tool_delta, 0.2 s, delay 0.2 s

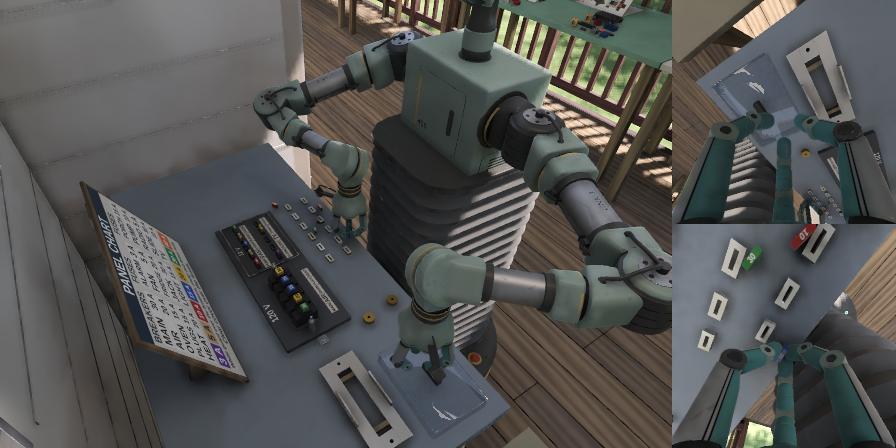R 30 879 881, 1 100 0, 84 0 55, 2, tips 0 -11 146, 6 6 144, -6 6 144. L 144 741 421, 0 100 0, -85 0 -53, 27, tips 0 22 147, 19 -11 147, -19 -11 147. Base. Camera 901, 0 69 72, 100 1 0

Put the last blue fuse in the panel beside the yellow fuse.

R502498488500500496498t500508496i495495497m505495497 L500500500500500500499t500500500i500500500m500500500 B500500500
